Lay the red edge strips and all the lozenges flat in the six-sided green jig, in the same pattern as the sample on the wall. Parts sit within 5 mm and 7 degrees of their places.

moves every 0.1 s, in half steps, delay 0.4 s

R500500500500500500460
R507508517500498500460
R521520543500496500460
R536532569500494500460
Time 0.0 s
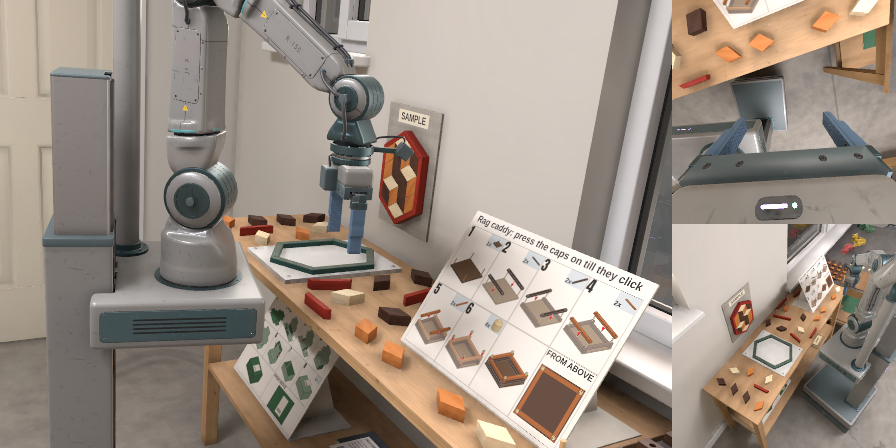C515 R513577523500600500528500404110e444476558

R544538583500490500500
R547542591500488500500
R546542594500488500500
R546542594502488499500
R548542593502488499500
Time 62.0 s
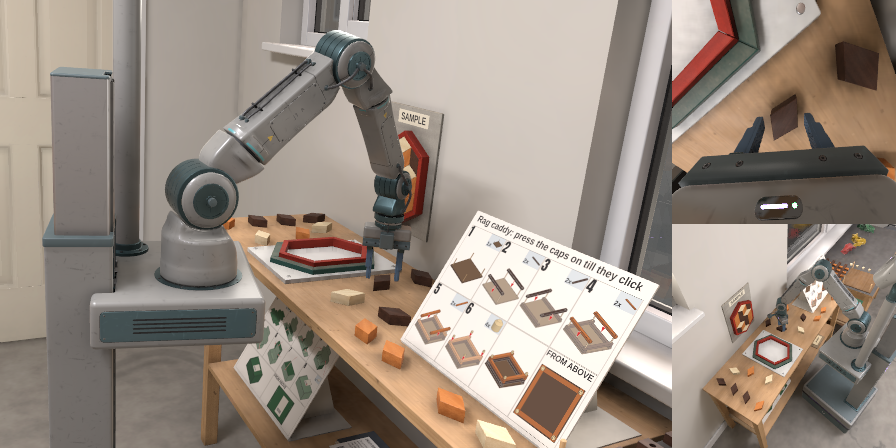C515 R541634641500600500600500495057e507506597

hold
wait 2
R500466500
R497434506
R481424534500498500500
R464444565
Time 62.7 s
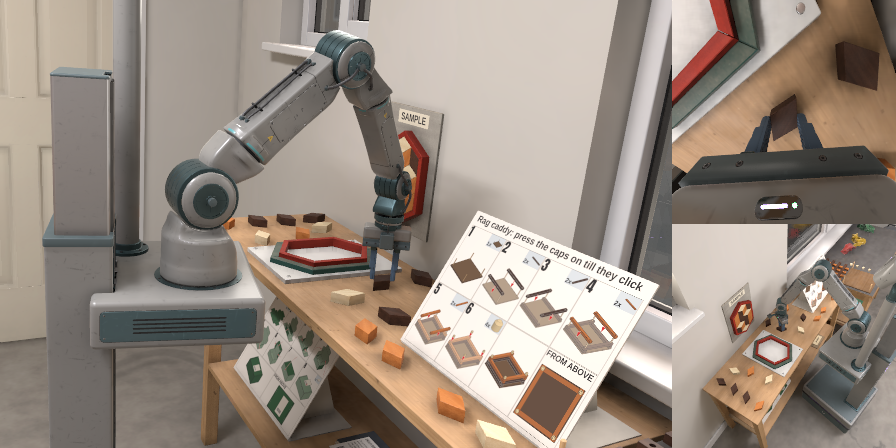C515 R541634641500600500600500495038e507507597

R452470591499496503500
R444490598
R444502598500496500500
R450506592500496500500
R463516568
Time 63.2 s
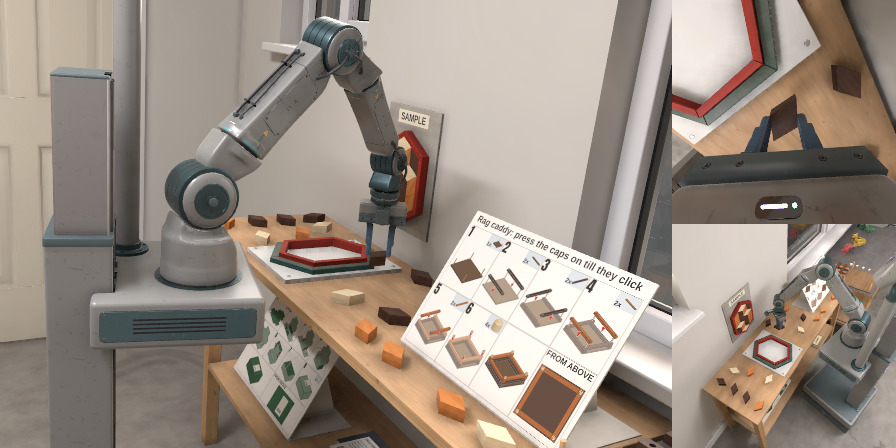C515 R536621650500600500600500496038e501501596

R478524541502498499500
R490520518
hold
hold
hold
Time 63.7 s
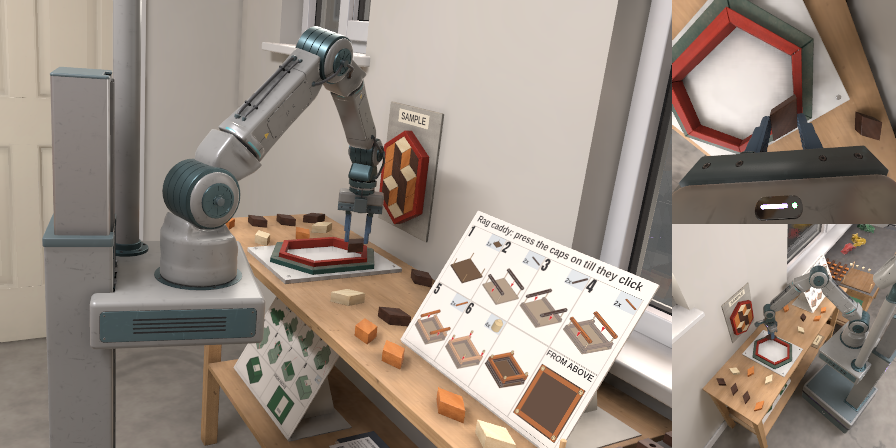C515 R524623671500600499600500499038e497506610

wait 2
R500502500
R500506500
R502508499
R502510499
R502510499500502500500
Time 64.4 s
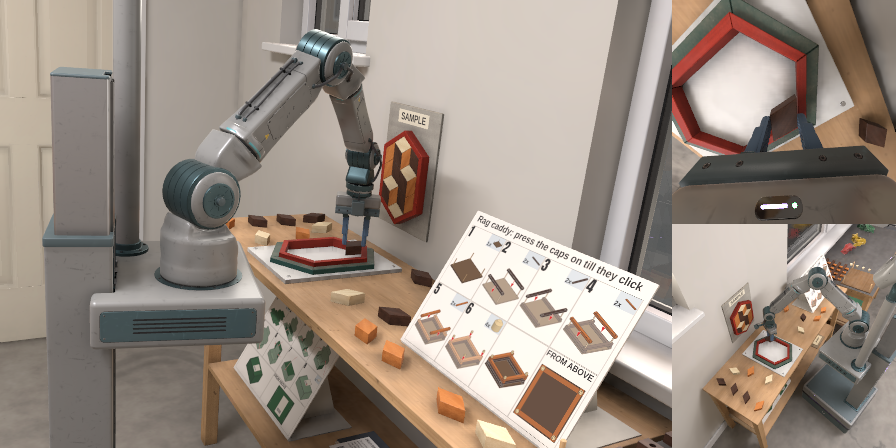C515 R523624673500600500600500499038e496507612

R502512499
R502512499
R503512498
R503512498
R503510498500500500508
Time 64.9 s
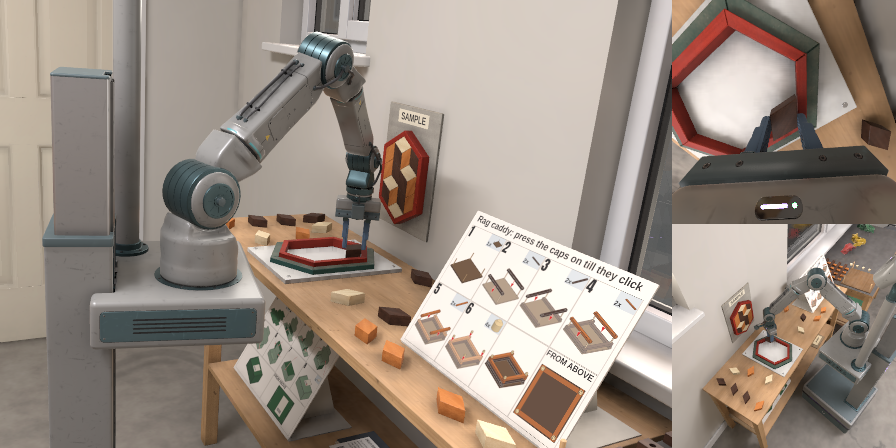C515 R523627673500600500600500499038e497508612

R502508499
R500506500500500500510
R500502500500500500507
hold
hold
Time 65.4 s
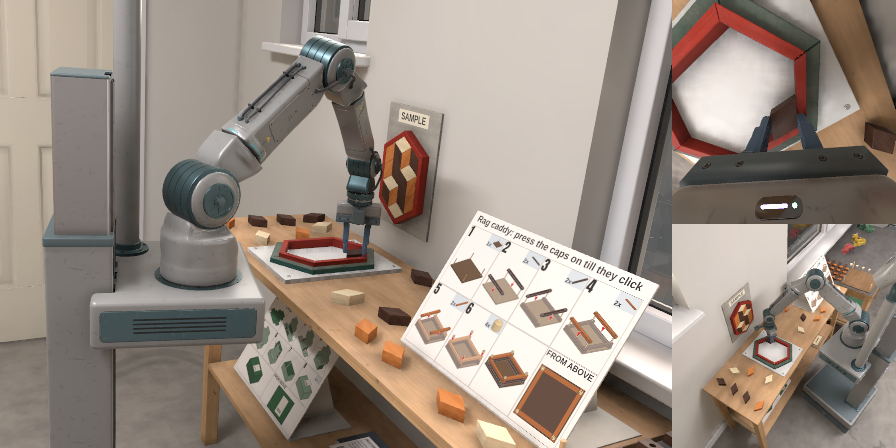C515 R524630672500600500600500499038e498510613

R500500500
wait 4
R500488500
R500476493500500500512
R505470462500508500500
R507474426500518500500
R513484400500526500500
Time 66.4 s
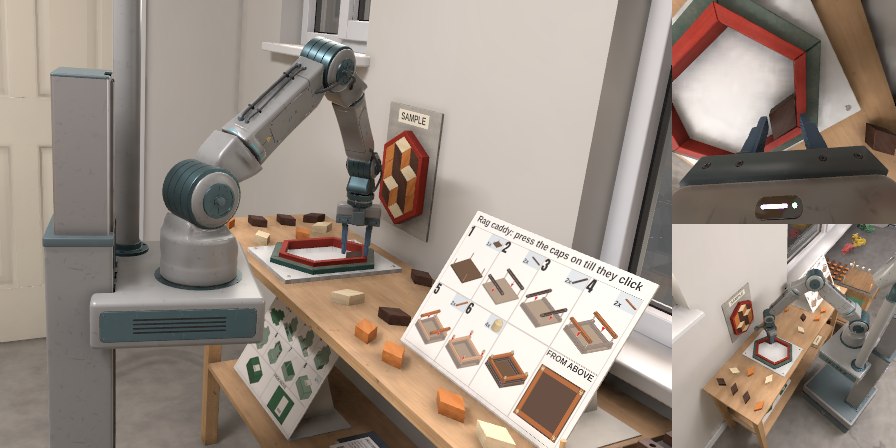C515 R524630672500600500600500499045e498511614

R513494388500530500500
R514500385498532501500
R514500385498532501500
R514500385500532500500
R514500385500532500500
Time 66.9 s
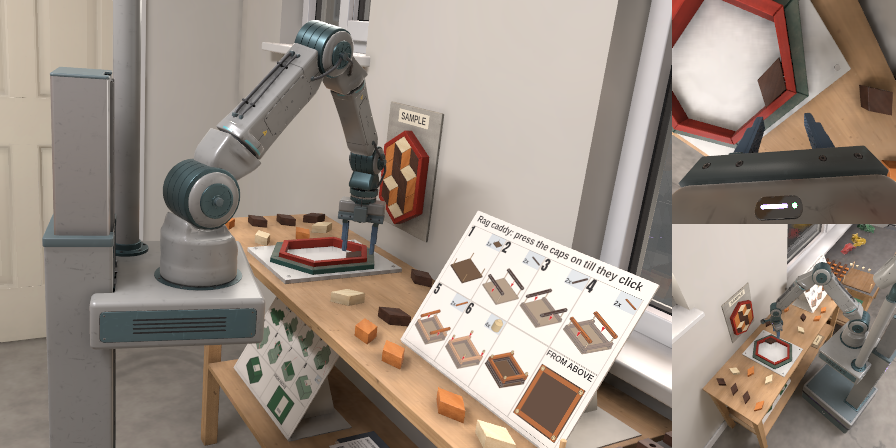C515 R526625657500600500599500485057e496503605

R514500385498532501500
R515500387498532501500
R514500385500532500500
R514500385500532500500
R514500385500532500500
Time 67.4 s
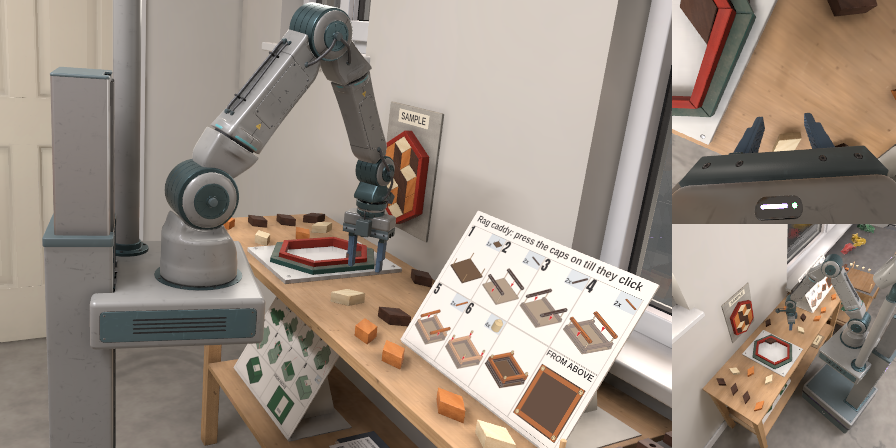C515 R529625627500600500591500457057e495494591

R516500386498532501500
R519500387498532501500
R524500386500532500500
R526500387500532500500
R529500388500532500500
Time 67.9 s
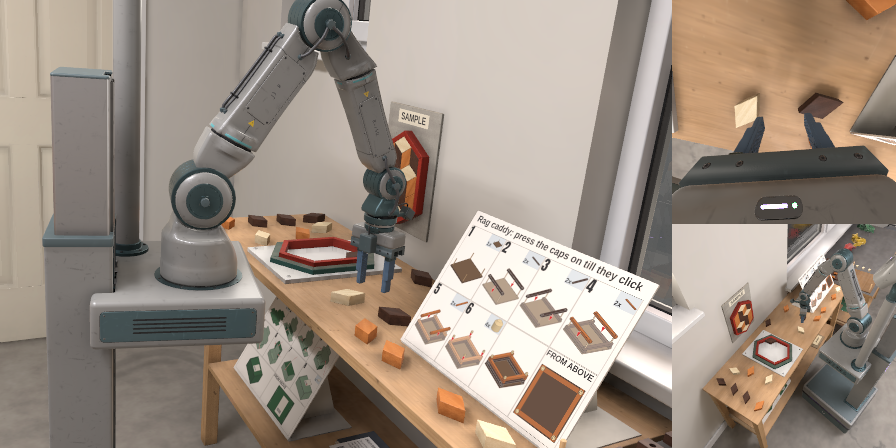C515 R533625598500600501575500433057e494490577

R533500390498532501500
R535500391497534499500
R538500392500534500500
R541500392500532500500
R545500392500532500500
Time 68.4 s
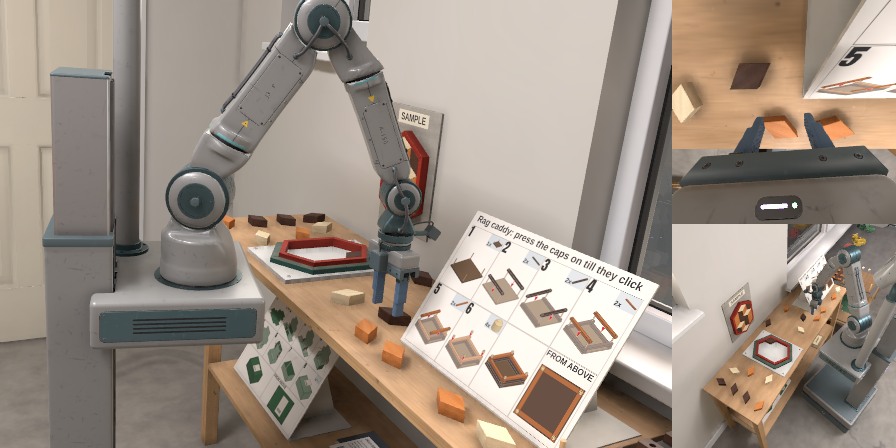C515 R539625569500600501552501415057e496490564

R547500395499532498500
R547500395499532498500
R546500394500532500500
R545500395500532500500
R546500394500532500500
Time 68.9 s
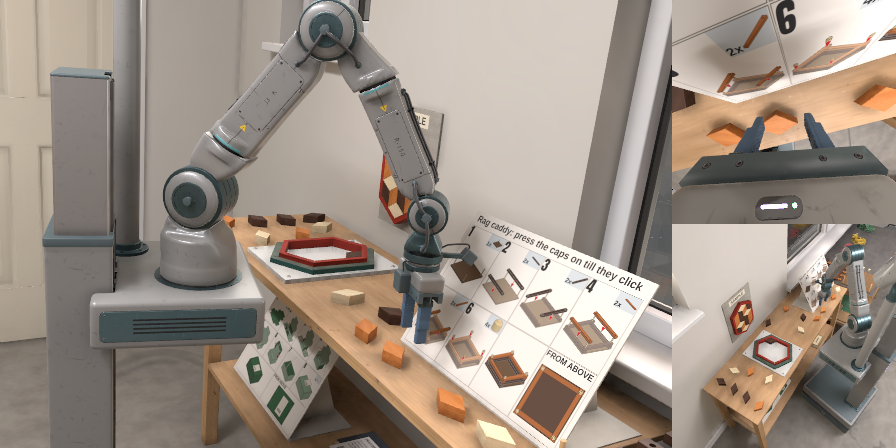C515 R550625541500600501525501403057e500493551

R547500395498532501500
R547502395498532501500
R546500396499532498500
R545500395499532498500
R542506398499532498500
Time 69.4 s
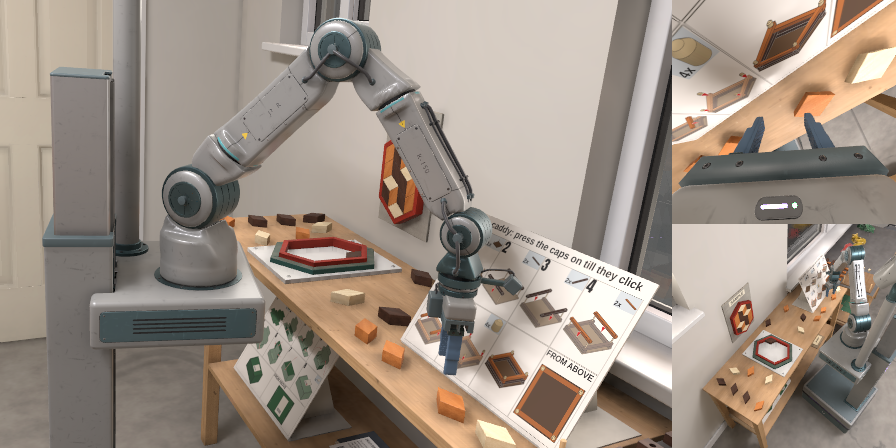C515 R561625517500600501500501400057e507501540

R539516412500528500500
R525530441500520500500
R513538471499512498500
R503528494499506498500
hold
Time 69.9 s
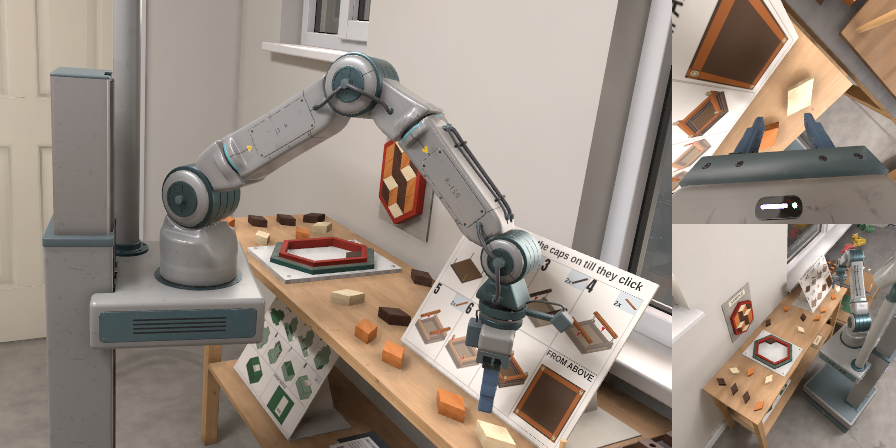C515 R573625490500600500471500404057e515514529

hold
hold
hold
R498504501500498500500
R497508499
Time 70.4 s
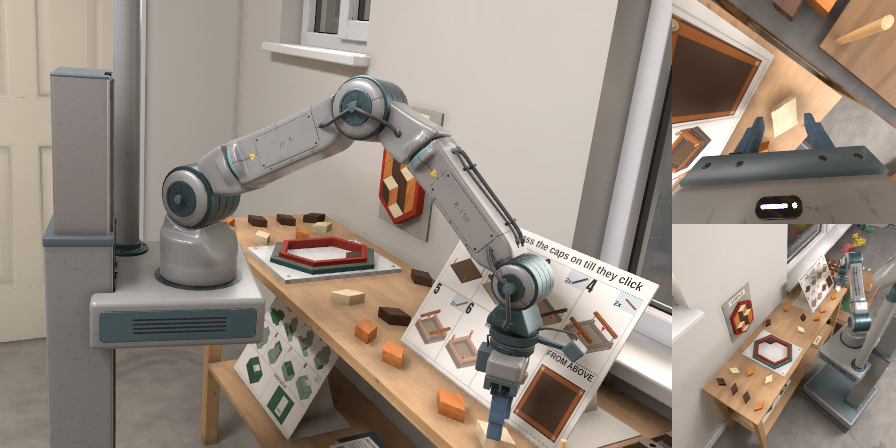C515 R577631482500600500461500408057e518522524

R497510499
R498508501
R498508501
R500508500
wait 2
R500500500500500500472
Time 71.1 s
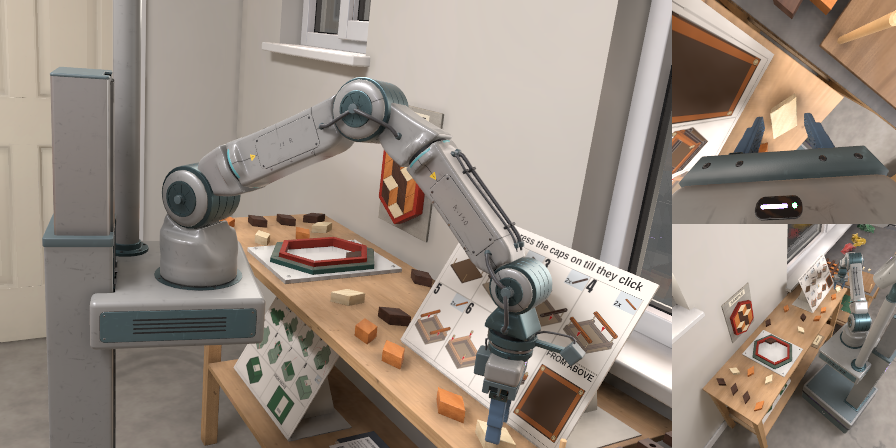C515 R576633482500600500462500408057e519523523

hold
hold
hold
hold
hold
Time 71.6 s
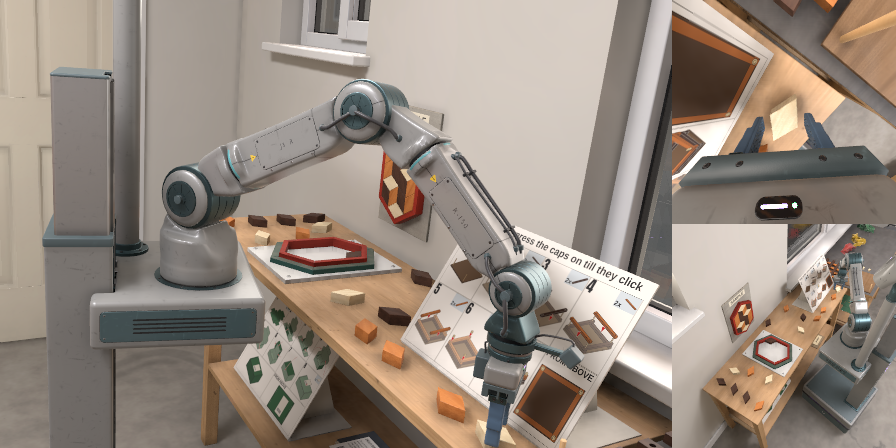C515 R576634482500600500462500408053e519523523

R501466502
R498436508
R485426537
R471446568500502500500
R463468594
R457488604
R456498607501502502500
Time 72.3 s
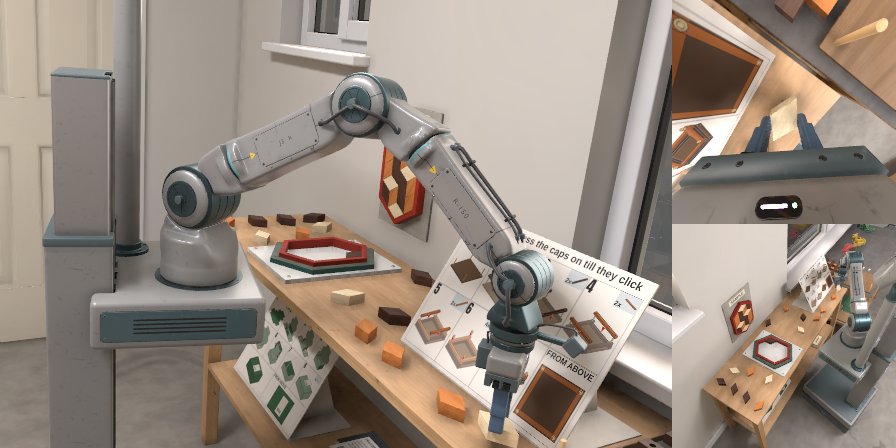C515 R576628482500600500462500408038e517519525

R456500607
R455500608501502502500
R455500608
R456498610500502500500
R457498609500504500500
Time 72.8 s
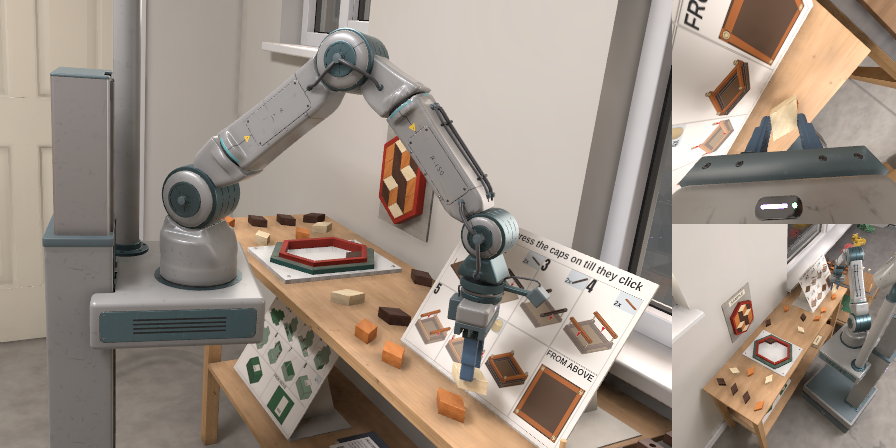C515 R567620505500600500461500408038e509504538

R456500607
R456500607501502502500
R455500608
R456500610501502502500
R457500609
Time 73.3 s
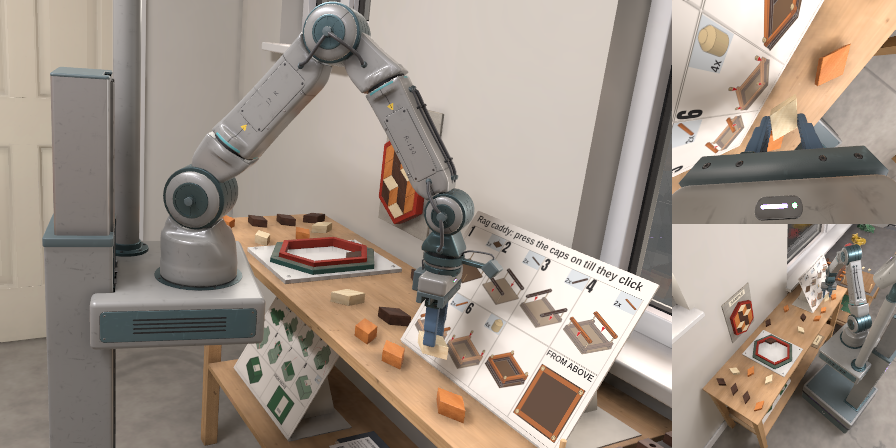C515 R555620533501600500458500409038e502494553

R462500608500502500500
R463498610500502500500
R466500611
R469500613501502502500
R472500614
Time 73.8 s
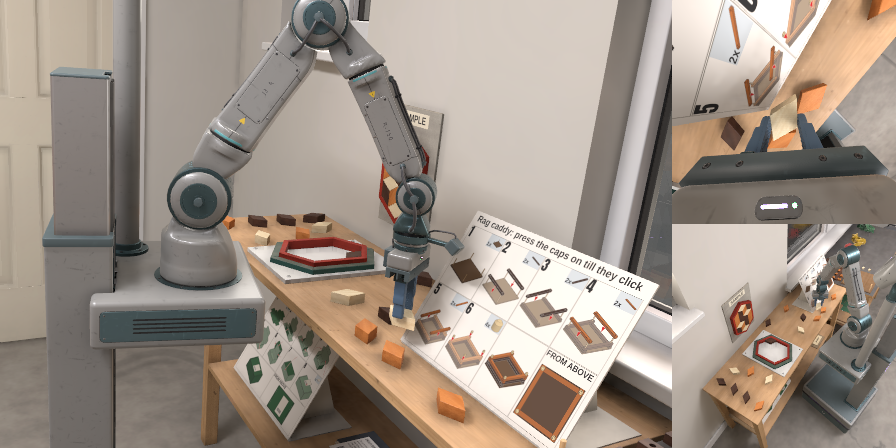C515 R544620560500600500457500410038e495489567

R476498614500502500500
R478500613500502500500
R482500615
R485500616503502501500
R485500616
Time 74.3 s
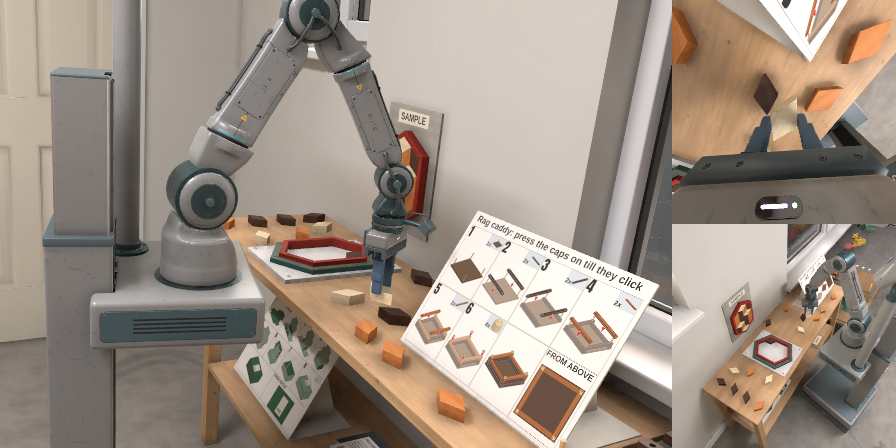C515 R535620589500600500455500411038e489488581

R486500615502502499500
R486500615500502500500
R486500615500504500500
R486500615
R486500615
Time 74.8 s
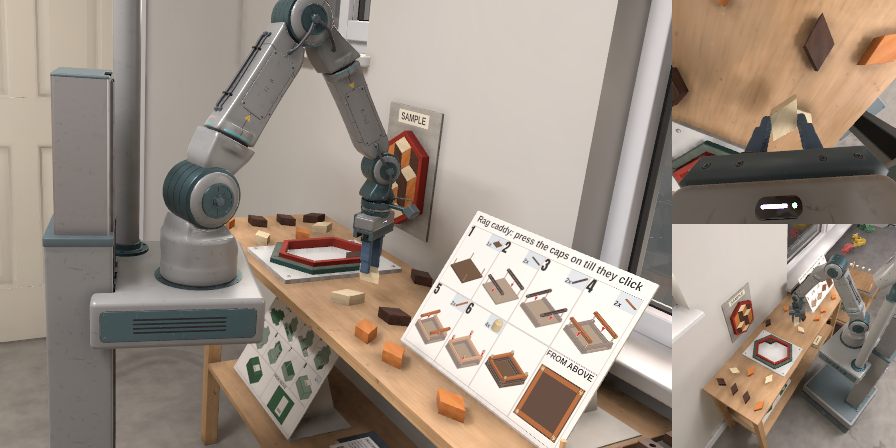C515 R531620616500600500454500411038e485491595

R489500616
R488500614501502502500
R486500615
R486500615502504499500
R489502611
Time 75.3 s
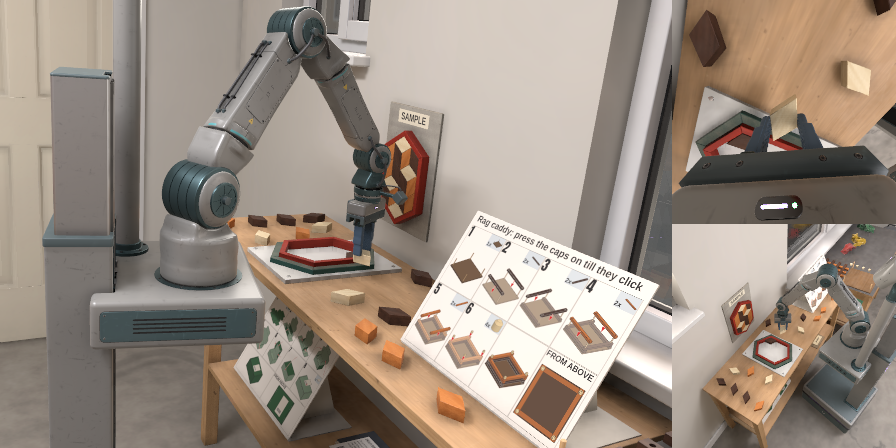C515 R527620649500600499452499412038e482497610

R490506601
R493516574
R494524545
R497518518
R500508504
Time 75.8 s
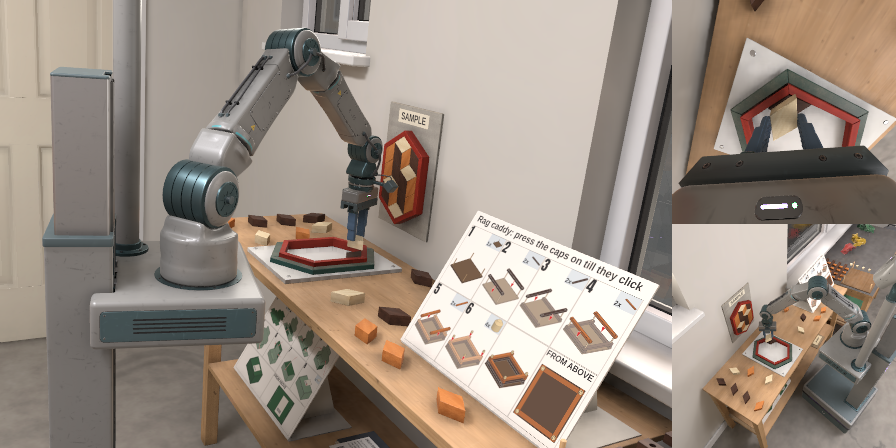C515 R523620678500600499450500413038e480508625

hold
hold
hold
R500498500500502500500
R503500501
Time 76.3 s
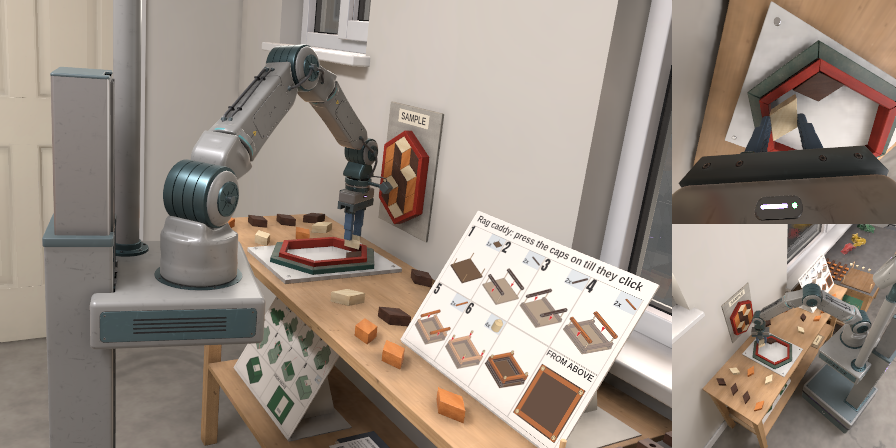C515 R522624689500600500450500413038e480515631

R504504502500502500500
R503508501
R502510499
R502510499
R503512498
R504512500
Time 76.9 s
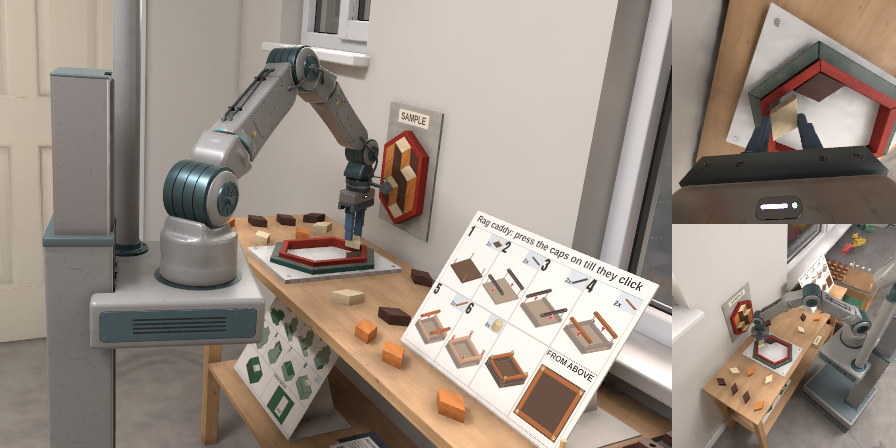C515 R523625689500600500449500414038e480516631

R504512500
R504510500
R506510499500500500508
R504506500
R502506499500500500510
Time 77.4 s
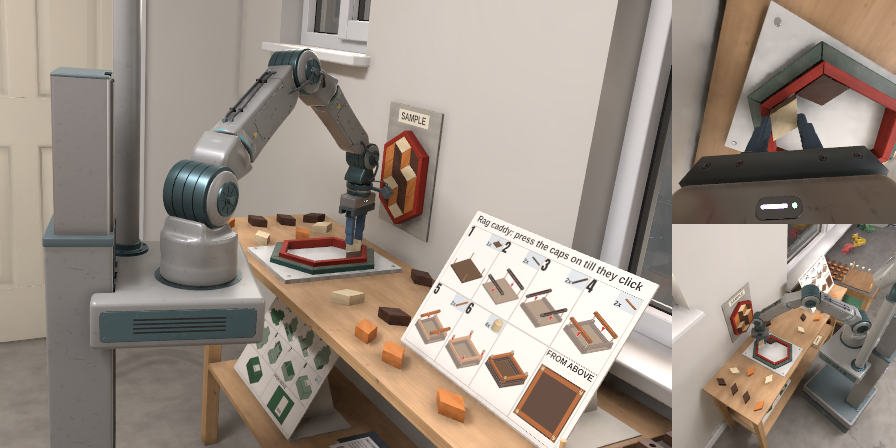C515 R523627689500600500449500414038e481517632

R500502500500500500507
hold
hold
hold
hold
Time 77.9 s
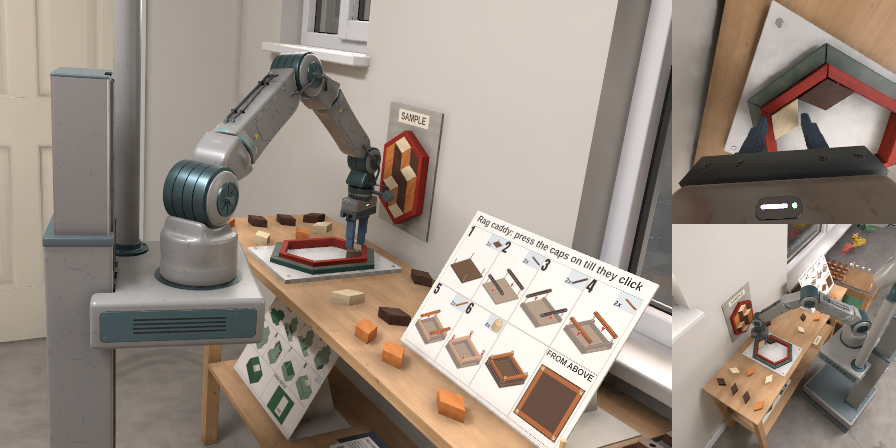C515 R524630689500600500449500414048e482519633

hold
R500488500
R503476494500500500512
R521470469500498500500
R542474441500496500500
R556484418500494500500
R561494411500494500500
R563500410500494500500
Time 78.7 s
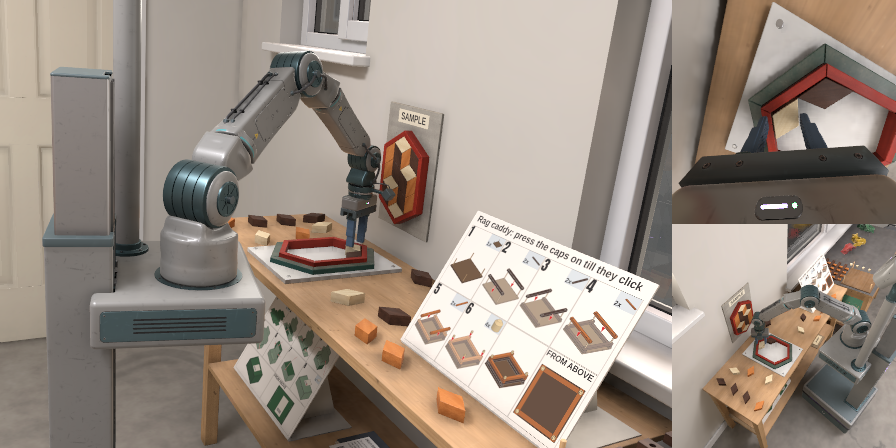C515 R524628689500600500449500414047e482518632

R563500410500492500500
R563498407500492500500
R563498407500492500500
R563500407500492500500
R563500407500492500500
